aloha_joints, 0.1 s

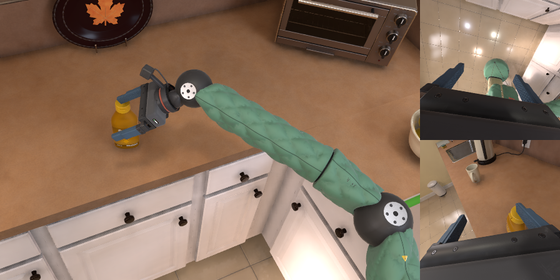R joints 106 26 -94 61 136 -50 138, 1055 -23 190, 33 78 -53, 92 -39 0, 110. L joints -18 135 52 104 138 -100 46, 581 273 373, 0 0 -100, 0 -100 0, 110. Torso joints 456. Camera 364 124 1014, 53 -31 -79, -42 -91 8
[-0.307, 2.354, 0.915, 1.808, 2.411, -1.750, 0.806, 1.00, 1.843, 0.453, -1.643, 1.073, 2.365, -0.876, 2.415, 1.00, 0.456]

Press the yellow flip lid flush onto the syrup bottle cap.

[-0.307, 2.354, 0.915, 1.807, 2.411, -1.750, 0.805, 1.00, 1.838, 0.455, -1.642, 1.076, 2.363, -0.874, 2.414, 1.00, 0.456]
